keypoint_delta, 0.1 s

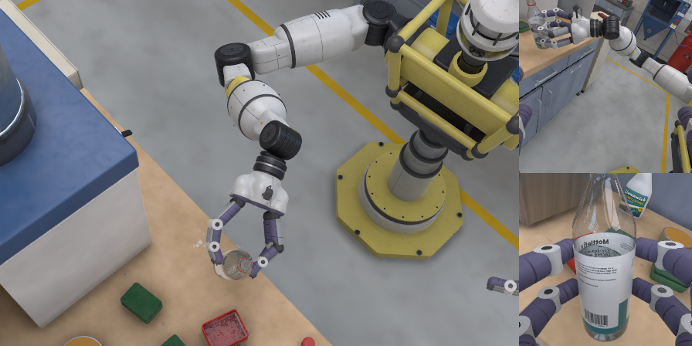R 39 1486 566, -33 34 -88, -93 -27 24, 65, tips 29 -46 234, 29 45 234, -29 45 234, -29 -46 234. L 678 1283 564, -85 24 47, 38 -34 86, 202, tips 29 117 235, 29 -117 234, -29 -117 234, -29 117 234. Camera 1620, 6 87 49, 100 -7 0

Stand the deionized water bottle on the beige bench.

R513511517493465491518487487t500513497i500480495m500481495r500521495 L500500500500501500501500500
